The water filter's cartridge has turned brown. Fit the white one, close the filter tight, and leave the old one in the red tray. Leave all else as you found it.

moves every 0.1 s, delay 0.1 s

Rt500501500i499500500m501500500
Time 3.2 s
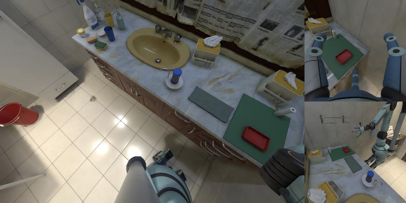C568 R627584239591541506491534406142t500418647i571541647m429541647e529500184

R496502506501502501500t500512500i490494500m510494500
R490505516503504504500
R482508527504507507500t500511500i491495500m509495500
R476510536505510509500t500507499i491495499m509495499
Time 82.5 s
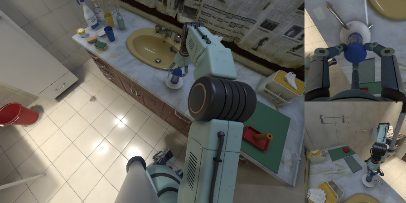C568 R544633357500600500600500506050t500467647i529516646m472517646e539554272

R500500500499552500500
R501500500499551500500
R501500500500551500500
R500500499500548500500
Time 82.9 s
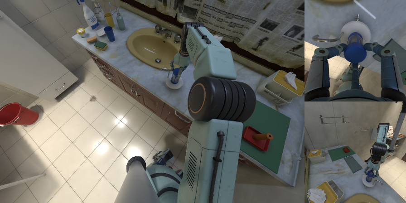C568 R544633357500600500575500434050t500467647i529516646m472517646e539554272

R500500500499541500500
R500500500499528500500
R500499500500513500500
hold
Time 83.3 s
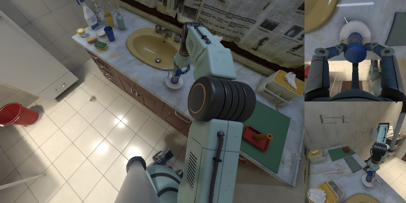C568 R544633357500600500533500405050t500467647i529516646m471517646e539554272

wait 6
Rt500507498i491496497m508494497
Rt500499500i499500500m501500500
Rt500498500i502501500m498501500
R500499499t500496500i504502500m497502500
Rt500494500i505503500m495503500
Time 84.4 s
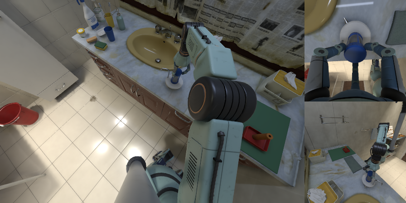C568 R544633357500600500532500405054t500465647i530517647m470518647e539553272

Rt500494500
Rt500497500m497501500
Ri501501500
R500500500500491500500
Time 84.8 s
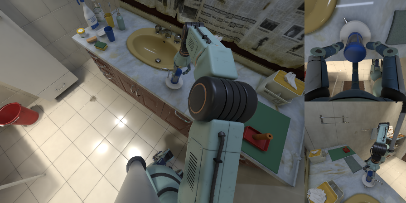C568 R544632357500600500532500405064t500460647i534519646m466520647e539553272

R500500500500475500500
R500500500500462500500
R500500500501455500500
R500500500501451500500
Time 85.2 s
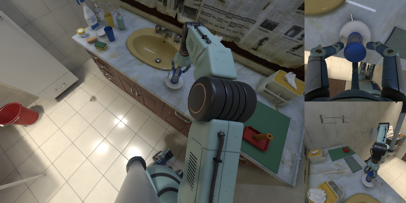C568 R544632357500600500567500426064t500460647i535520646m465520647e539553272

R500500500500450500500
R500500500500450500500
R500500500500450500500
R501500500500451500500
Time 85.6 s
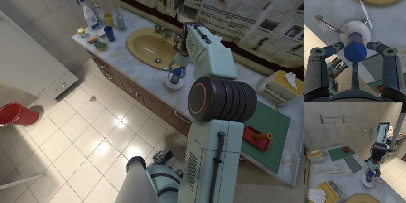C568 R544632357500600500600500493064t500460647i535520646m465520647e539553272

R500500500500451501500
R500500500500450501500
R500500500501450500500
R500500500501450500500
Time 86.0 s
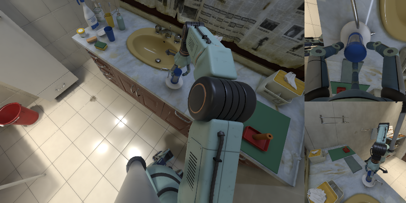C568 R544632357500600500578500562064t500460647i535520646m465520647e539554272

R500500500500450500500
R500500500500450500500
R500500500500451500500
R500500500500451500500
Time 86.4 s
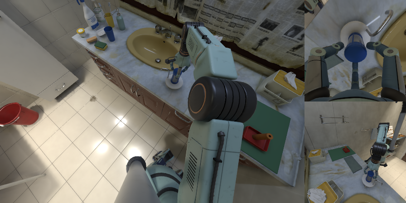C568 R544632357500600500514500599064t500460647i535520646m465520647e539553272

R500500500500450500500
R500500500500450500500
R500500500500451501500
R500501500500455501500t500505500i496498500m505498500
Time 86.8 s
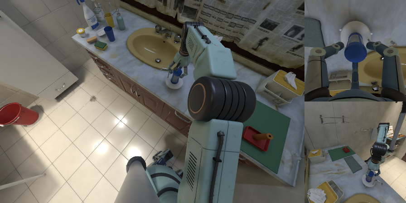C568 R544632357500600500443500582064t500460647i535520646m465520647e539554272

R500501500501465500500
R500500500501477500500t500505500i496498500m505498500
R500499500500490500500t500505500i496498500m504497500
Rt500505500i496498500m504497500
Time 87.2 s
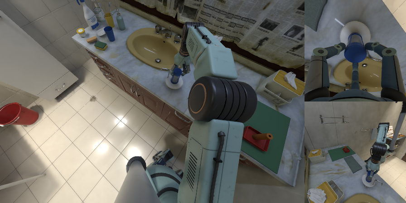C568 R544632357500600500412500548055t500465647i531518646m469518647e539553272

Rt500506500i500499500m500499500
Rt500507498i491495497m509495497
Rt500521491i474485488m526485487
Rt500532483i460477475m540477474
R499501500t500535481i458476471m542476470
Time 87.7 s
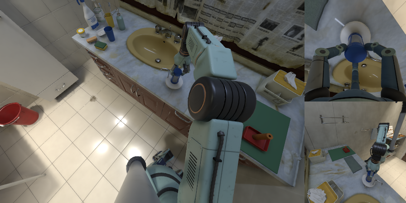C568 R544633357500600500412500548049t500469646i529517646m471516646e539554272

Rm542476471
hold
hold
R499500500500511500500
R499501500500524500500
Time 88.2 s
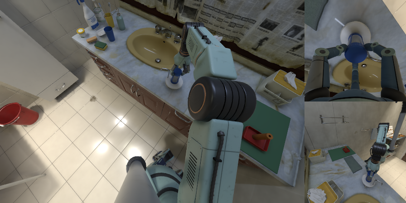C568 R544633357500600500413500550048t500470646i529517646m472516646e539554272

R499501501500536500500
R499502501500545500500
R499502501499548500500
R499502501499549500500
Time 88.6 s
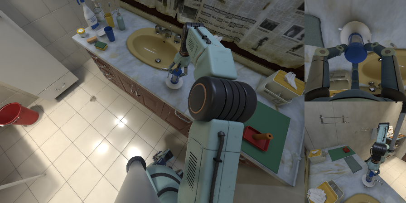C568 R544633357500600500453500588048t500470646i529516646m472516646e539553272

R499503501500550500500
R500503501500550500500
R500503501499550500500
R500504501499550500500
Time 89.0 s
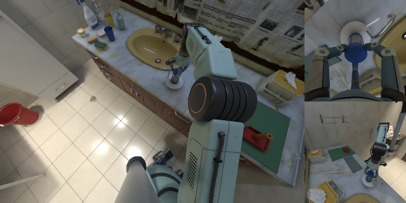C568 R544633357500600500525500597048t500470646i529516645m472516646e539553272

R500504501499549500500
R501504501499548500500i458478473m542477472
R501504501499543500500
R501504501500535500500
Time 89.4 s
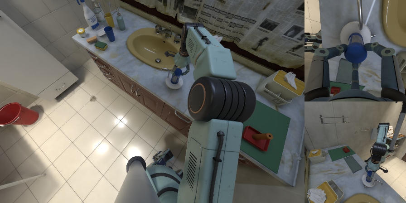C568 R543633357500600500586500551048t500470646i529517645m472516646e539554272

R501504501500527500500
R501504501499520500500
R502504500499517500500
R502504500500517500500
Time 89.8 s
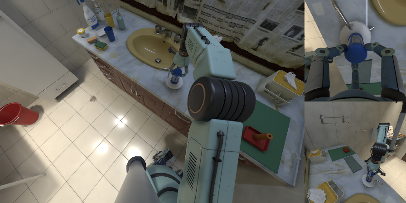C568 R543633357500600500597500523048t500470646i529517645m472516646e539554272

R502504500500517500500
R502504500499517500500
R502504501499517500500
R502504500499517500500
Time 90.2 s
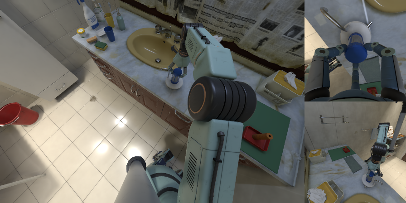C568 R543633357500600500600500499048t500470646i530516645m473517646e539553272

R502504500500517500500
R502504500500516501500i456480473m540476472
R502504500499512501500
R502504501499509500500i454482472m538474472
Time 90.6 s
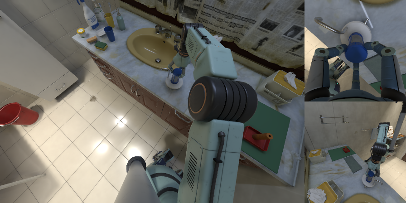C568 R543633357500600501598500478048t500470646i532514645m475519645e539553272

R501501501500498500500
Ri453483472m536472473
R501501500
hold
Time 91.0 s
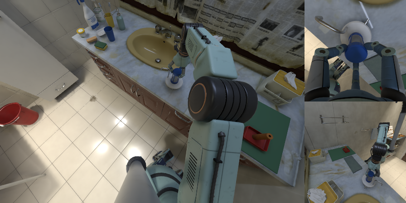C568 R543633357500600501598500479048t500470646i531516646m474518645e539553272

hold
Rt500523490i468485485m527481485
Rt500506498i491497498m507495498
Rt500499500i501501500m499501500
Rt500497500i502502500m497502500
Rt500493500i505504500m494503500
Rt500492500i505505500m492503500
Rt500493501i504505501m493502501
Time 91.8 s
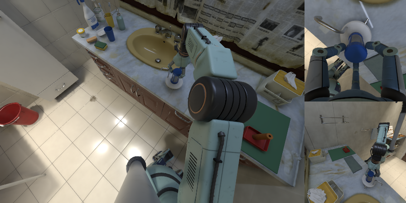C568 R543633357500600501598500479058t500464646i535518646m470520646e539553272

Ri500502501m496500501
R500496500t500492500i505504500m492503500
R500486500i504503500m494503500
R499475497501500500500t500493500i506504500m493504500
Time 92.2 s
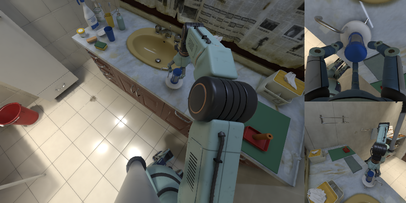C568 R543632357500600500598500478072t500456647i538522647m462522647e539553272

R498465489503500500500t500488500i511506500m489506500
R498462478506500499500
R497468465509500499500i507504500
R496474456511500499500
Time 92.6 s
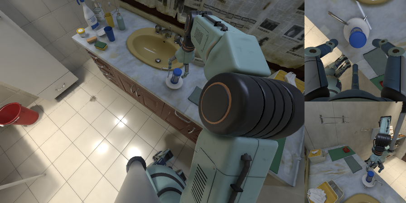C568 R542618351501600507598501478096t500443647i549528647m452528647e539540264

R495477453512500499500
R495480456511501499500
R496484464509500499500
R498489474506500499500
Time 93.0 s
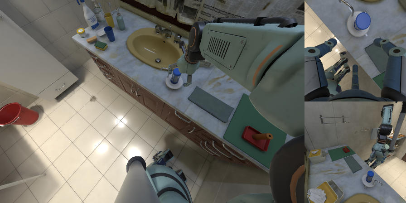C568 R540608332502597526598503478099t500442647i550529647m450529646e539516239

R499495487
hold
hold
hold
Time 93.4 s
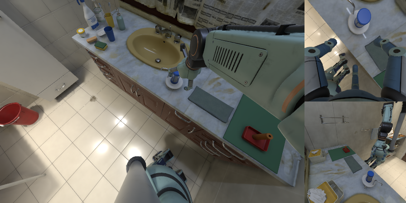C568 R540606327503596529598504479099t500442647i550529647m450529646e539511229

hold
hold
hold
hold
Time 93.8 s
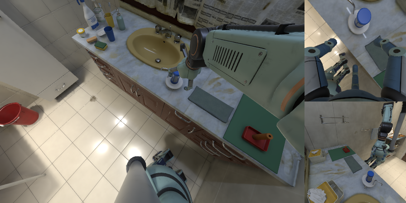C568 R540606327503596529598504479099t500442647i550529647m450529646e539511230

hold
hold
hold
hold
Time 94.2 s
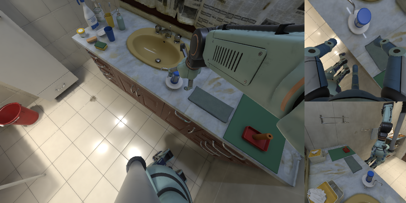C568 R540606327503596529598504479099t500442647i550529647m450529646e539511230

done
